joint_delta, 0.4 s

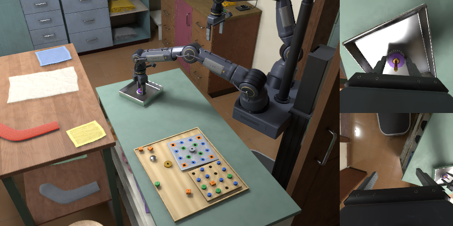R joints -33 32 5 75 -19 86 41, 446 -1 309, 0 0 -100, 0 100 0, 110. L joints 9 72 -37 29 16 75 46, 661 397 31, 0 0 -100, -93 36 0, 57. Torso joints 562. Base. Camera -536 1451 1157, 52 -57 -64, -74 -67 -1

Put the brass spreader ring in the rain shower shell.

L491474498495494532502500 B500500500
